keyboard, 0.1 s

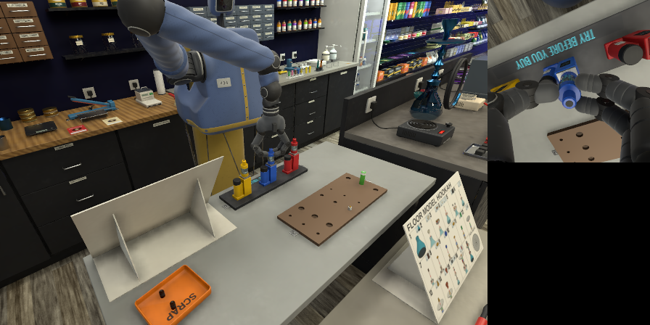R 84 505 977, -1 100 0, 97 1 24, 17, tips 0 -22 158, 15 16 160, -15 18 159. Base. Camera 640, -3 48 88, 100 5 0

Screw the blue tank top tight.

> e9 x15
